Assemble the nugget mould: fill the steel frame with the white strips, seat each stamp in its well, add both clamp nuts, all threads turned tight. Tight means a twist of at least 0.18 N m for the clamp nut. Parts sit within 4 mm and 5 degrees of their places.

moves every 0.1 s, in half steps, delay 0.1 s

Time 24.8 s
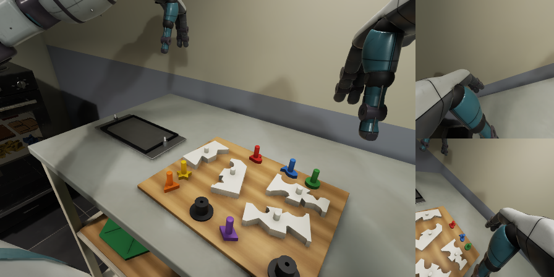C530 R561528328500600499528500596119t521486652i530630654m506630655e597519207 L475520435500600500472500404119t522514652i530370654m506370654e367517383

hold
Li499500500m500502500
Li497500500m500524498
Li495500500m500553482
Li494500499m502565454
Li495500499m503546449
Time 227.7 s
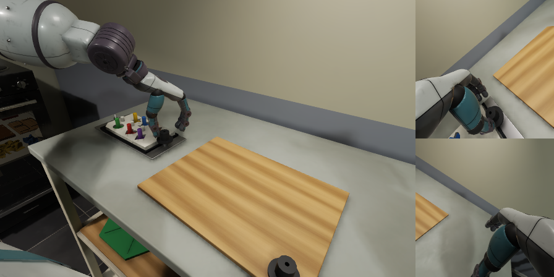C530 R598528272500600500559500581119t521486652i530630654m506630655e584566186 L476571393500600500422500438059t520486654i533406654m509406654e341500374

L539500516t502491499
L541498496t504489499
L536500480t508491500
L524500466t510495500
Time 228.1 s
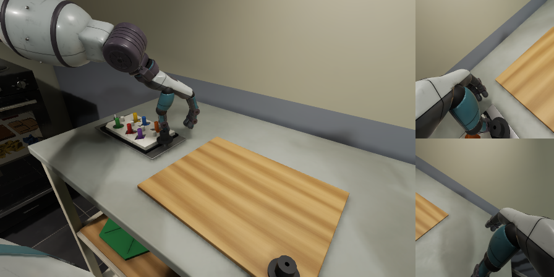C530 R598528272500600500559500580119t521486652i530630654m506630655e584566186 L483571394500600500421500438046t516473652i533406654m509406654e348499376

L504502458t509501501
L486500462t506504501e488494495
L471500471t501505501e473496491
L465500486t498506501e467496489
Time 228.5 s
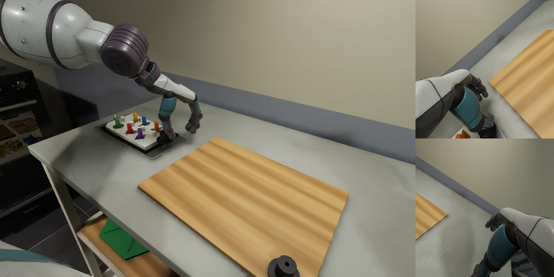C530 R598528272500600500559500580119t521486652i530630654m506630655e584566186 L481571387500600500422500438047t526474653i533406654m509406654e346498375

L464500502t497506501
L470500519t495505500
L479500532t493504500
L494502538t492500499
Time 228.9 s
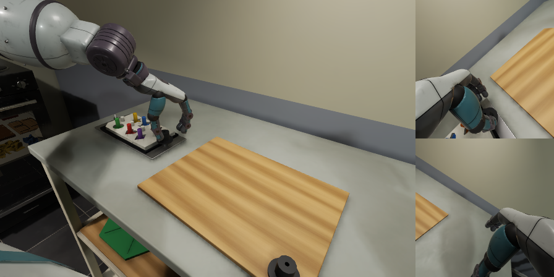C530 R598528272500600500559500581119t521486652i530630654m506630655e584566186 L475571389500600500422500437057t526483654i533406654m509406654e340499373

L512502539
L529500531t496493499
L541500516t499491500e539492510
L540498498t502490500
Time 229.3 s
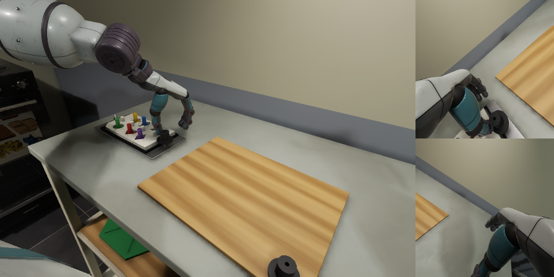C530 R598528272500600500559500581119t521486652i530630654m506630655e584566186 L479571395500600500422500438057t514483653i533406654m509406654e344499375

L536498482t506491500
L524500466t509495500
L506502458t510500501
L488502463t508505502
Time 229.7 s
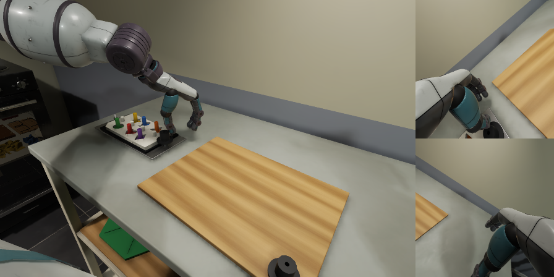C530 R598528272500600500559500580119t521486652i530630654m506630655e584566186 L484571390500600500422500438043t520469652i533406654m509406654e349498376

L471502471t505508502
L463502486t501509501e465500490
L462500502t498507500e463498488
L470500517t495506500e469502491
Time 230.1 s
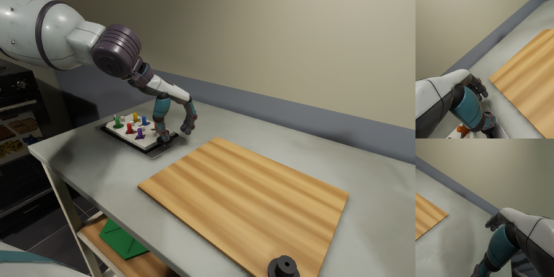C530 R598527272500600500559500580119t521486652i530630654m506630655e584566186 L478571387500600500422501438052t528478654i533406654m509406654e343498374

L481502530t494503500e482504494
L498502538t494500500
L514502538t495497499
L527500531t496493499
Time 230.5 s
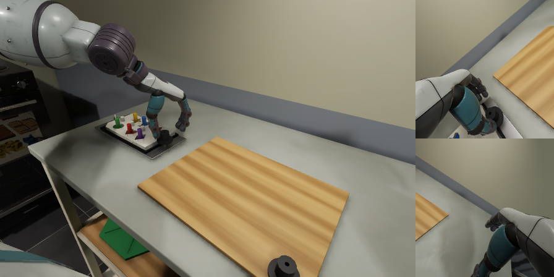C530 R598528272500600500559500581119t521486652i530630654m506630655e584566186 L476571393500600500422500437061t520488654i533406654m509406654e341499374

L538500518t499490499
L540500498t503489500
L536500482t507489500e533490507
L524500466t510493501
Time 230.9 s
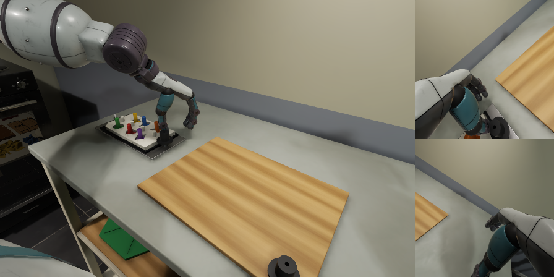C530 R598528272500600500559500581119t521486652i530630654m506630655e584566186 L482571394500600500421500438047t514474652i533406654m509406654e347499376

L508500459t511499501
L488502461t508505501
L473500469t505508501
L465500486t501507501
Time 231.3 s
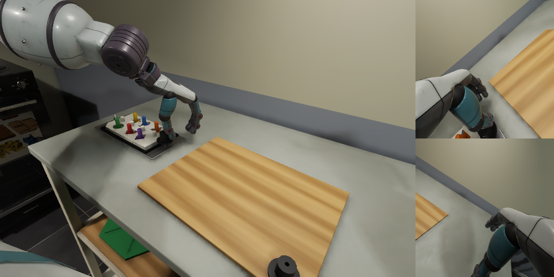C530 R598528272500600500559500580119t521486652i530630654m506630655e584566186 L481571387500600500422500438046t527473653i533406654m509406654e346498375

L464500502t498507501e463498488
L470502517t496505500
L481500532t494503500
L496502538t493500500
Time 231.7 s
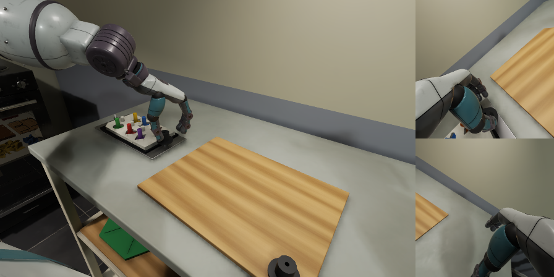C530 R598528272500600500559500580119t521486652i530630654m506630655e584566186 L475571389500600500422500437057t527483654i533406654m509406654e340499373

L512502539t493497500
L529502531t495493499
L540500518t498490499e539492510
L542498498t502489499
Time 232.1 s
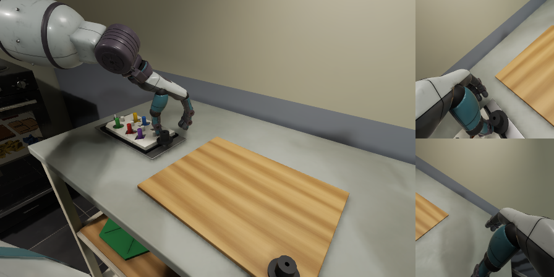C530 R598528272500600500559500581119t521486652i530630654m506630655e584566186 L480572395500600500422500438056t513482653i533406654m509406654e344499375

L536498482t506490500
L526498464t509494500
L511502455t509500501
L492502457t508505501
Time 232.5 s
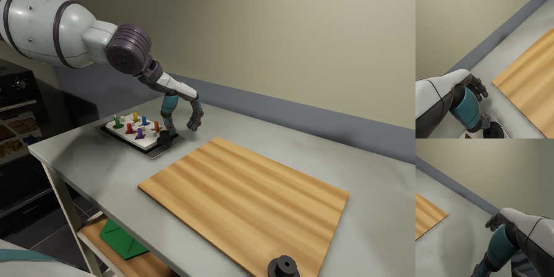C530 R598528272500600500559500580119t521486652i530630654m506630655e584566186 L484571390500600500422500438043t521470652i533406654m509406654e349498376

L471502465t504507501
L458500482t500505501e455498487
L450500499t497504500e451496483
L459500506t497502500
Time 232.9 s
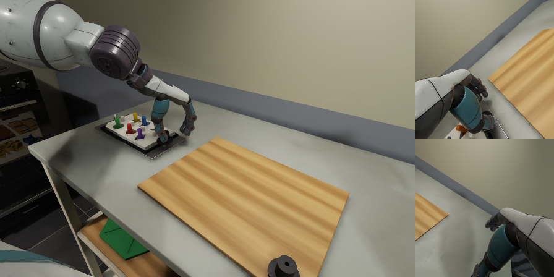C530 R598528272500600500559500581119t521486652i530630654m506630655e584566186 L477571386500600501422501438051t523477653i533406654m509406654e342498373

Lt498501500
L496498502
hold
hold
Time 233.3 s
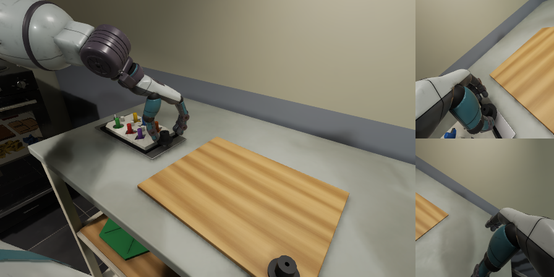C530 R598528272500600500559500580119t521486652i530630654m506630655e584566186 L474572386500600500422500438052t522478653i533406654m509406654e339498373

L496500498t500496500i500503500m500503500
L494502495t500495500i500504500m500505500
L492502495t500495500i500504500m500505500
L494502495t500496500i500504500m500505500
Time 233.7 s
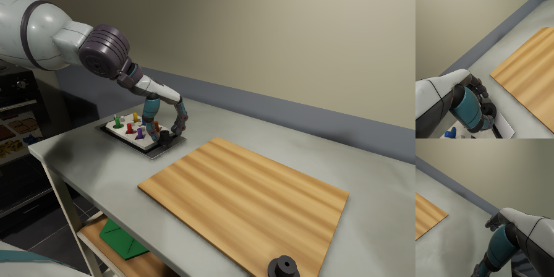C530 R598528272500600500559500581119t521486652i530630654m506630655e584566186 L473572385500600500422500438042t522474653i533410654m509411654e338498372

L494502497t500496500i500504500m500505500
L494504497t500496500i500504500m500505500
L496504498t500496500i500504500m500505500
L498504498t500496500i500504500m500505500
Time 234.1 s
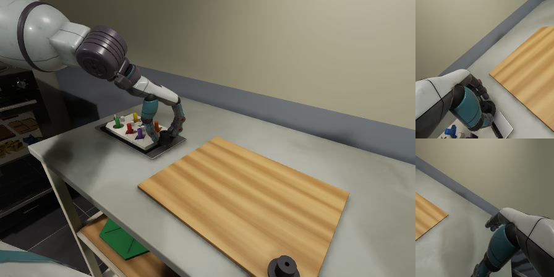C530 R598528272500600500559500581119t521486652i530630654m506630655e584566186 L472572385500600500422500438033t522470653i533414654m509416654e337499372

L500504498t500496500i500504500m500505500
L500504500t499496500i500504500m500505500
L500504500t499496500i500504500m500505500
L500506500t500495500i500504500m501500500
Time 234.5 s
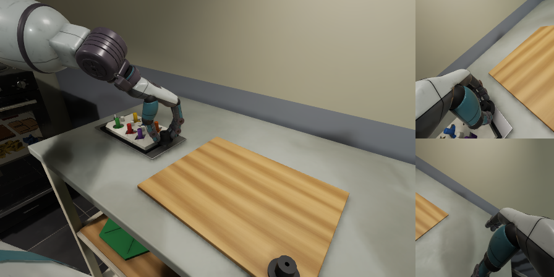C530 R598528272500600500559500580119t521486652i530630654m506630655e584566186 L472573385500600500422500438023t521465653i533420654m509422655e337499372

Lt500495500i500504500
L500506498t500500499i501501500m500499500
L500508500t501492498i500503499m499505499
L500510500500498500500t502484496i499507498m499510497
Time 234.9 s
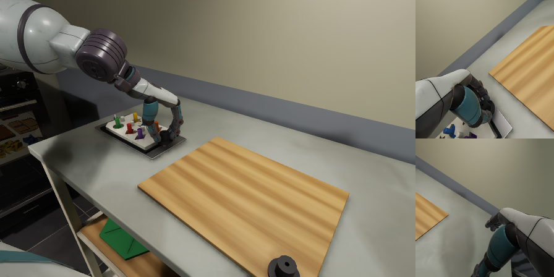C530 R598528272500600500559500580119t521486652i530630654m506630655e584566186 L472573385500600501422501438020t521463653i534421655m509423654e337499372

L500510500498486500500t502477493i498510497m499512496
L498508498498472500500m500510496
L500508498498458502500i498512496e531488509
L500508498500450502500e545482511
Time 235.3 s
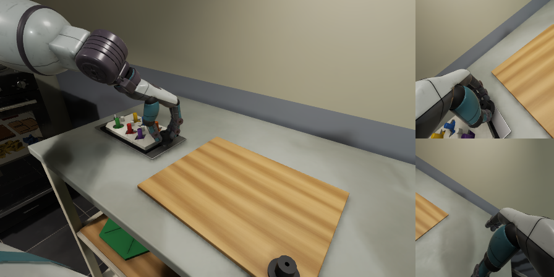C530 R598528272500600500559500580119t521486652i530630654m506630655e584566186 L472574385501600500434501425018t522461653i533421655m509424654e340499373

L500508498500452502500e547484511
L500508498500460502500e541490510
L500508498498476502500e525494507
L500508498498494502500e510500503
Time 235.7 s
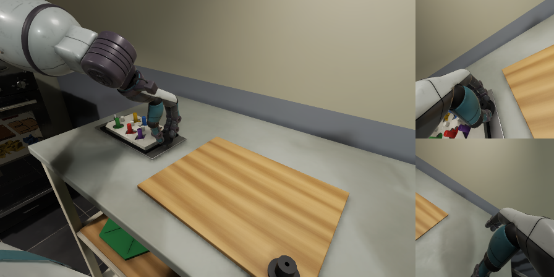C530 R598528272500600500559500580119t521486652i530630654m506630655e584566186 L472574385501600501457501410018t522461653i533421655m509424653e347496375

L500508498498516502500e488506499
L500508498498532502500e472510495
L498508498498546500500e461512490
L498508498498554500500
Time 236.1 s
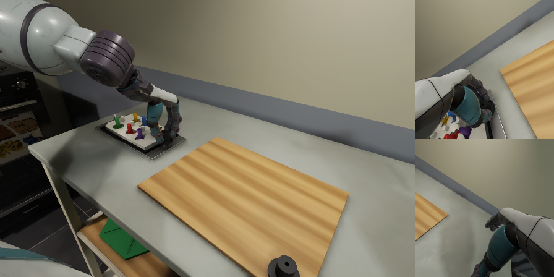C530 R598528272500600500559500581119t521486652i530630654m506630655e584566186 L472574385500600501440501420018t522461653i533420655m509424654e342497374

L500508500498552500500
L500508500498544500500
L500508500498538500500
L500508498498536502500
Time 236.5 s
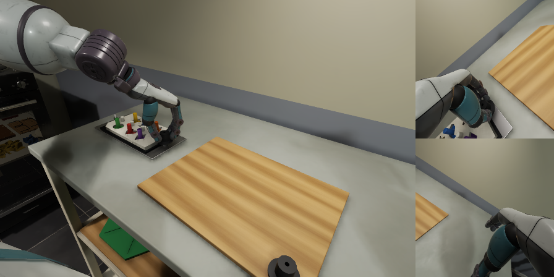C530 R598528272500600500559500581119t521486652i530630654m506630655e584566186 L472574385501600501418501443018t522461653i533420655m509424653e336500372

L500508500498536502500e490504497
L500508500498536502500
L500508498498536500500t500479494m500508498
L500508500498534500500
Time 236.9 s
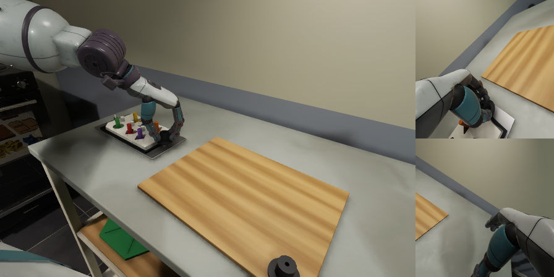C530 R598528272500600500559500580119t521486652i530630654m506630655e584566186 L472574385501600501406501465018t522461653i533421655m509424654e334502372

L500508500498522500500
hold
L500508498498502502500
hold
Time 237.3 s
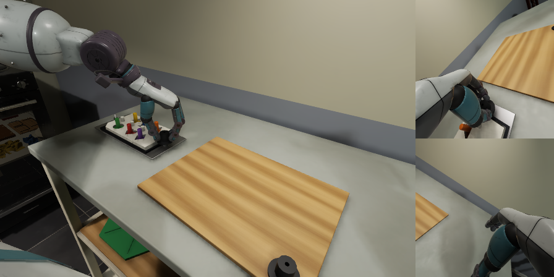C530 R598528272500600500559500580119t521486652i530630654m506630655e584566186 L472574385501600501403501475018t522461653i533421655m509424654e333503372

hold
L500508498498512502500t500477492i498514495m499509497
L500508498498526502500t500475491i498515495m499510496
L500508500498534500500e505522507
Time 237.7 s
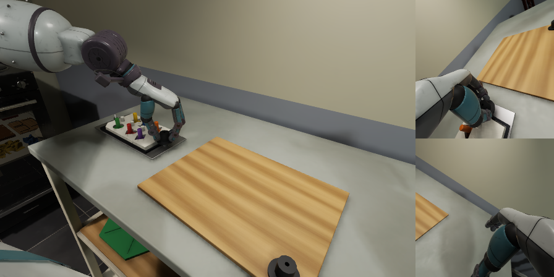C530 R598528272500600500559500580119t521486652i530630654m506630655e584566186 L472574385500600501401500483018t522461653i533421655m508425654e333505372

L500508500498534500500
L500508500500532502500
L500508500500530502500
L500508500498520502500
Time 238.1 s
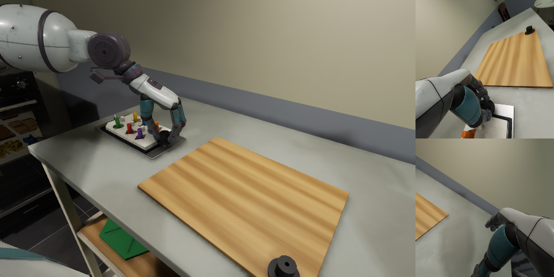C530 R598528272500600500559500580119t521486652i530630654m506630655e584566186 L472574385501600501400501506018t522461653i533421655m508425654e334510373

hold
hold
hold
L500508500500516502500
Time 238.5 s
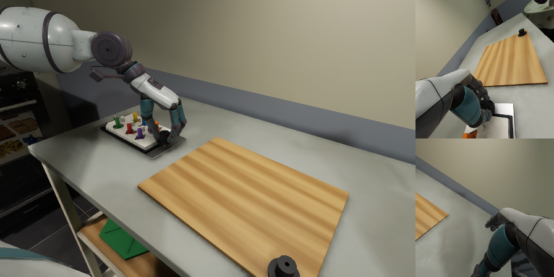C530 R598528272500600500559500580119t521486652i530630654m506630655e584566186 L472574385501600500400501510018t522461653i533421655m508425654e334511374

L500508500500530502500
L500508500500536502500e523524512
L500508500500534502500e521516510
L500508500498524502500
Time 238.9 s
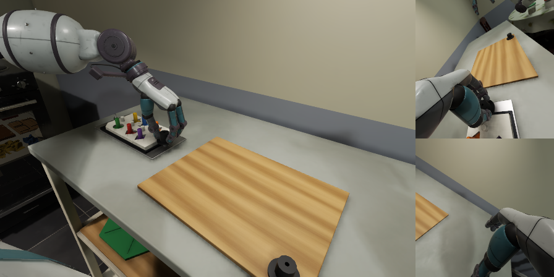C530 R598528272500600500559500581119t521486652i530630654m506630655e584566186 L472573385501600500405501531018t522461653i533421655m508425654e337515376

hold
hold
hold
L500508498500514502500t500472490i498517494m500510497
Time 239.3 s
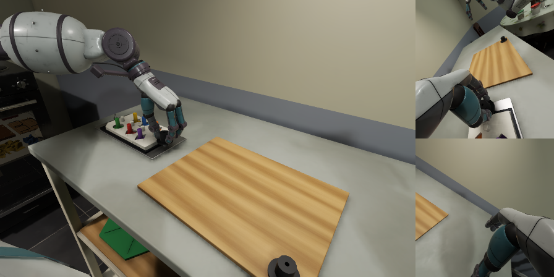C530 R598528272500600500559500580119t521486652i530630654m506630655e584566186 L472574385501600500406501535018t522461653i533421655m508425653e338516376

L500508500500530502500t500470489i498518494m500511496
L500508500500536502500
L500508498500536504500m500512496
L500508498500524504500
